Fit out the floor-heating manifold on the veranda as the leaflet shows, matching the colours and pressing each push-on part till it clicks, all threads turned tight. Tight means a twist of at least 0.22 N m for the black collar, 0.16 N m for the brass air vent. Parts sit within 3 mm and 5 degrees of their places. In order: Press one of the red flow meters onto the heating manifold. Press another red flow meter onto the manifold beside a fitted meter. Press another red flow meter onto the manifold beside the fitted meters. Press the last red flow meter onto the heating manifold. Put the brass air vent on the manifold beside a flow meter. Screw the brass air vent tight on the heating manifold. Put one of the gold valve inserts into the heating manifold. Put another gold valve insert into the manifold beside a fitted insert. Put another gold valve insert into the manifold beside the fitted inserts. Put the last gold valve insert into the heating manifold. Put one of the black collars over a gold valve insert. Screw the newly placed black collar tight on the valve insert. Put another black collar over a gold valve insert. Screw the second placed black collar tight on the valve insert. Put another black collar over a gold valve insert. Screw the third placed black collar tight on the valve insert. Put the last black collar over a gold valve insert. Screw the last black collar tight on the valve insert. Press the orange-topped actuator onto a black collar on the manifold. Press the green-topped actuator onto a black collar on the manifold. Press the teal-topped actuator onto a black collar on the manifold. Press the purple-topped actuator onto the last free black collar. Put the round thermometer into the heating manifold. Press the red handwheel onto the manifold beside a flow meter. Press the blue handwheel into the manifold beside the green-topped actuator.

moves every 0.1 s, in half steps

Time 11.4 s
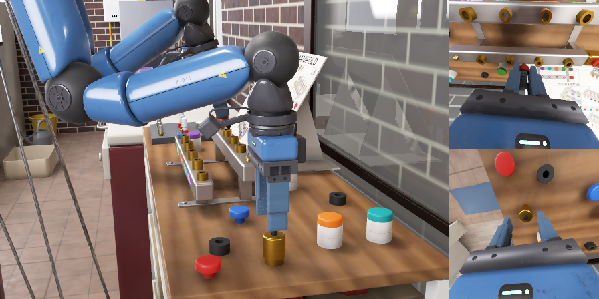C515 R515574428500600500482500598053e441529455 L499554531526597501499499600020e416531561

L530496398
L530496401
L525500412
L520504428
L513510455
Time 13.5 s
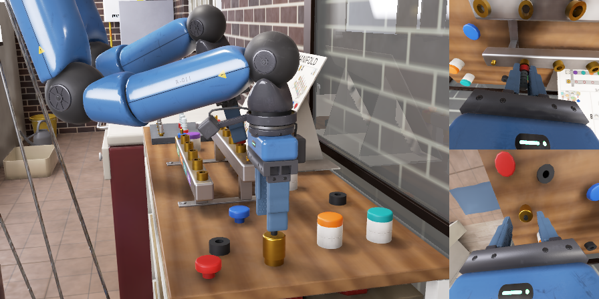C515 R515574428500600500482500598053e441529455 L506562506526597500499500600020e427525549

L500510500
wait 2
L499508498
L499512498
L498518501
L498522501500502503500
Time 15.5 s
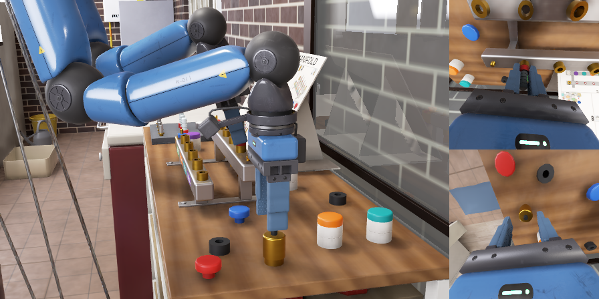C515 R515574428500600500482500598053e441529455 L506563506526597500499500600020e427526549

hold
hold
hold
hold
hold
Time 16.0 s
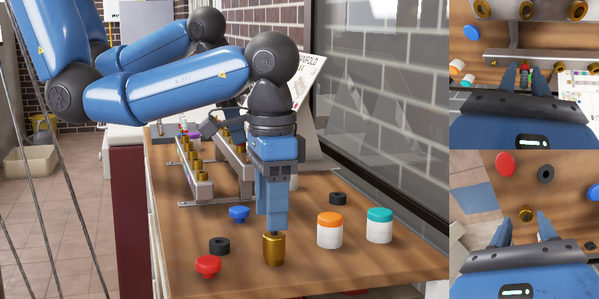C515 R515574428500600500482500598053e441529455 L506562506526597500499500600033e427525549

hold
hold
L497474500
L494448499
L489432499
L482430503
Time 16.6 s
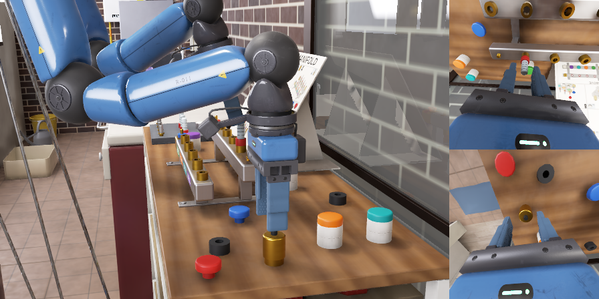C515 R515574428500600500482500598053e441529455 L505551506526597500499500600033e428525548

L481440515500500497500
L479458529500498497500
L479480552502496499500
L478496573502494499500
L475510588499494498500
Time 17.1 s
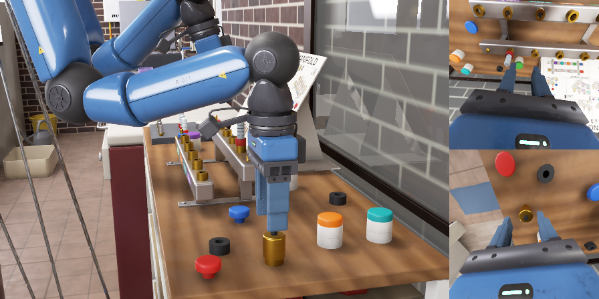C515 R515574428500600500482500598053e441529455 L499543519528596501496500600033e424527552

L472518598500492500500
L471520603501492502500
L471520603500492500504
L472522600500490500500
L472522600501490502500
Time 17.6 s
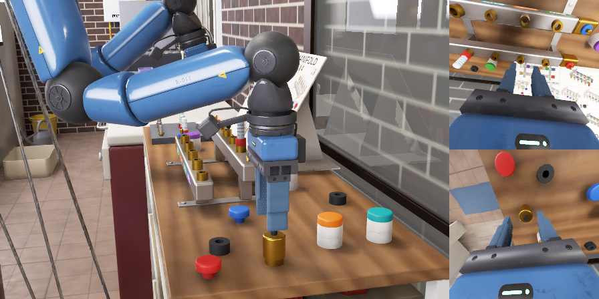C515 R515574428500600500482500598053e441529455 L491549547528596503488501599033e410532565

L472520600501492502500
L471520603501492502500
L471520603503492500500
L471520603503490500500
L472520600500490500500
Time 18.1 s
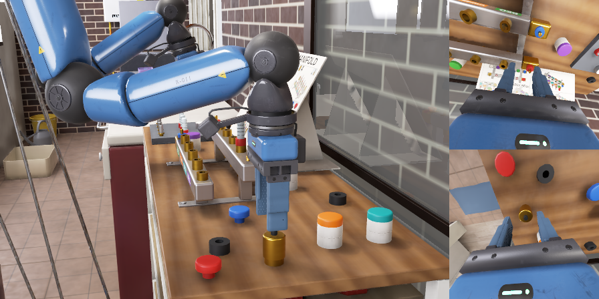C515 R515574428500600500482500598053e441529455 L483555575526596505480500598037e397533569

L472520600500492500500
L471520603501492502500
L471520603501492502500
L471522603503490500500
L471520603503490500500
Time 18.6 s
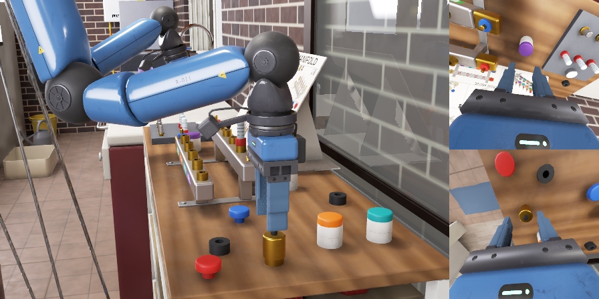C515 R515574428500600500482500598053e441529455 L475560603526596507472501596037e393533567

L471520603501492502500
L473520602501492502500
L477522594501492502500
L479522580501494502500
L486522554503496500500
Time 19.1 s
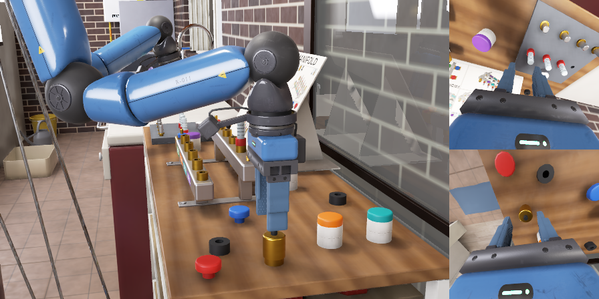C515 R515574428500600500482500598053e441529455 L468566628524597508466500594037e398533570

L494522528
L499516511500498500500
L500508503
L500504500
hold
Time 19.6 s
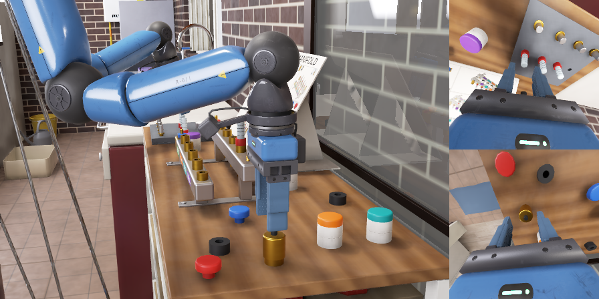C515 R515574428500600500482500598053e441529455 L468570630524597509465500594037e399533570

hold
hold
hold
L500520500
L502544499
L500554500
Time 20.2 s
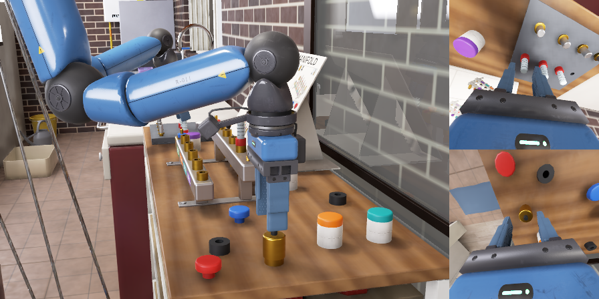C515 R515574428500600500482500598053e441529455 L468576630524597509465500594037e398533570

L500550500
L500538500
L499524498502500499463
L499516498
L500512500
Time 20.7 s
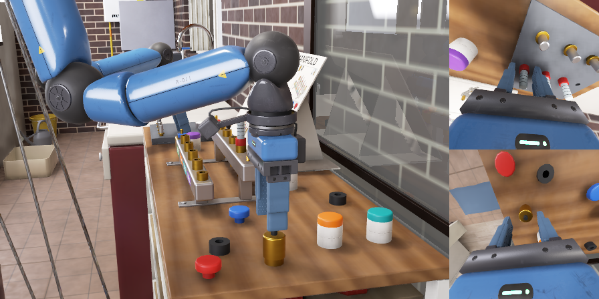C515 R515574428500600500482500598053e441529455 L468584630525596509466500594037e397533568

hold
hold
hold
hold
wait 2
L500480500
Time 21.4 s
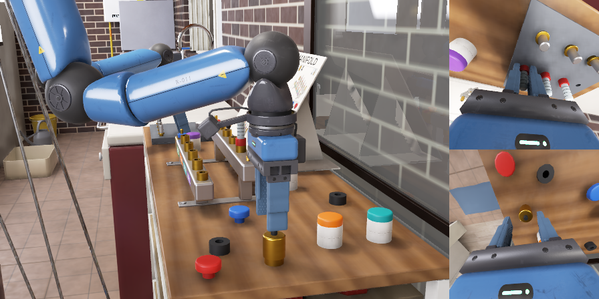C515 R515574428500600500482500598053e441529455 L468585630525596509466500594020e397533569

L499460498
L503456488
L509460473
L516462449498502501500
L524462426498504501500
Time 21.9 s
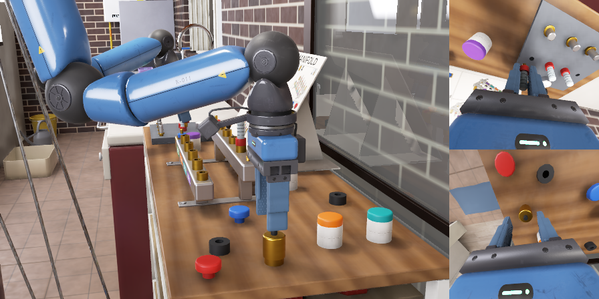C515 R515574428500600500482500598053e441529455 L470574624524597509466500594020e396533568

L528464412500506500500
L529466407500506500500
L530468405
L530470405497504500500
L529470404497506500500
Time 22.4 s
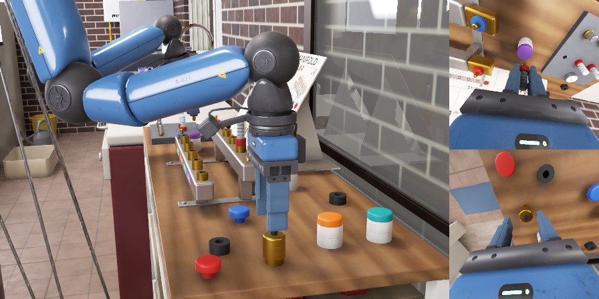C515 R515574428500600500482500598053e441529455 L478564599524597508470499595020e393533567

L530472405500506500500
L532474404500506500500
L532476401497506500500
L534480403497504500500
L534484403498504501500
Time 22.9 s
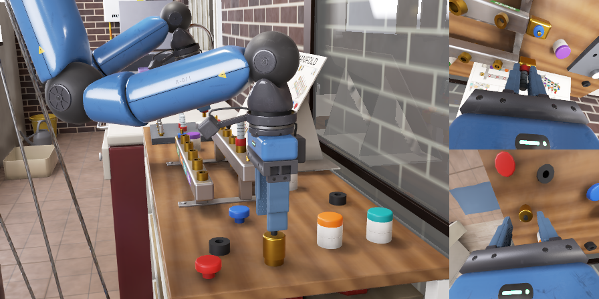C515 R515574428500600500482500598053e441529455 L486558572525597507474499597020e399533569

L535486402498506501500
L535486402499506498500
L535490402499504498500
L535492402499504498500
L535494402498506501500
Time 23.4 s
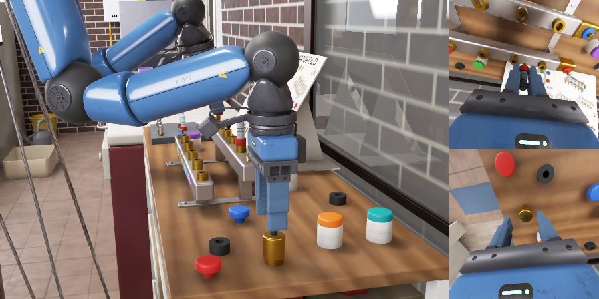C515 R515574428500600500482500598053e441529455 L496555546525596506478499598020e412531564

L533496406498506501500
L530498418
L522504434499504498500
L512510457
L506514478
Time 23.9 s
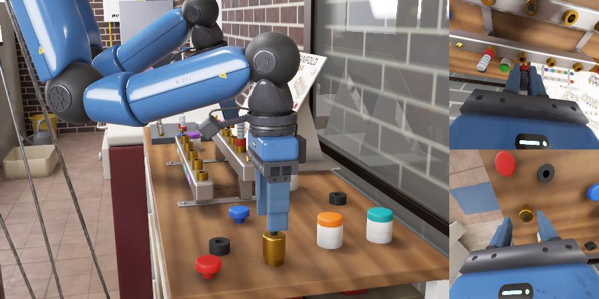C515 R515574428500600500482500598053e441529455 L503555525525597505482499598020e422529557

L504512492
L502508499
hold
hold
hold
hold
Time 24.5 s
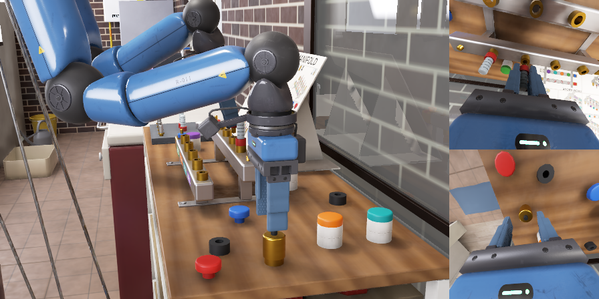C515 R515574428500600500482500598053e441529455 L503557524526597505482500598020e422528556

hold
L498504501
L498510501
L498516501
L498518501
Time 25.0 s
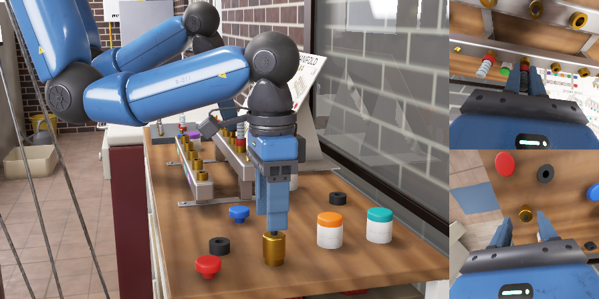C515 R515574428500600500482500598053e441529455 L503560525526597505482500598020e421529557

L498518501
L500516500
L500510500
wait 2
L500508500
L500512500
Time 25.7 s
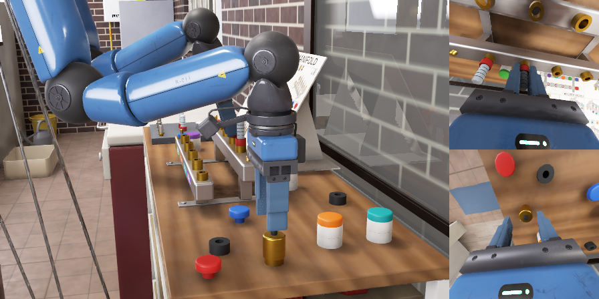C515 R515574428500600500482500598053e441529455 L503563525526596505482500598020e420529557

L500518500
L498522501
L498524501
hold
hold
